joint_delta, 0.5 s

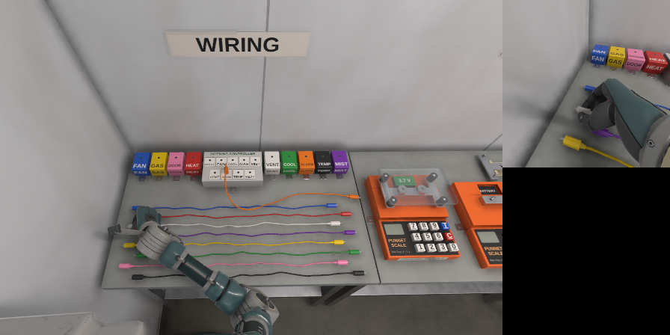R joints 22 8 -53 103 5 -63 72, 474 187 14, 0 58 -81, 100 -1 0, 2, tips 16 35 124, 16 60 124, 7 45 63, -10 43 56, -22 41 51. Torso joints 688. Base. Camera 114 -176 910, 54 -2 -84, -2 -100 1

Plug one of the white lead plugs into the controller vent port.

R530501505530518439501498t500508498i501493498m500500500r500500500l501499501 B500500500
